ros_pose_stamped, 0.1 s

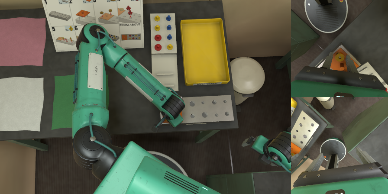R 398 -215 1094, 0 0 -100, 0 -100 0, 110. L 353 135 923, -1 0 -100, 29 96 0, 42. Base. Camera 88 72 2221, 21 15 -97, 57 -82 0
right_pose: {position: {x: 0.3981, y: -0.2154, z: 1.0943}, orientation: {x: -1.000, y: 0.000, z: 0.001, w: 0.000}}
right_gripper: {position: 0.1100}
left_pose: {position: {x: 0.3528, y: 0.1352, z: 0.9226}, orientation: {x: -0.145, y: -0.989, z: -0.001, w: 0.003}}
left_gripper: {position: 0.0423}
base: {forward: 0.0000, left: 0.0000, turn_left: 0.000}

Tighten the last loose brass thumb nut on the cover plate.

right_pose: {position: {x: 0.3982, y: -0.2155, z: 1.0942}, orientation: {x: -1.000, y: 0.000, z: 0.000, w: 0.000}}
left_pose: {position: {x: 0.3526, y: 0.1354, z: 0.9219}, orientation: {x: 0.112, y: -0.994, z: -0.004, w: 0.001}}
base: {forward: 0.0001, left: 0.0001, turn_left: 0.000}
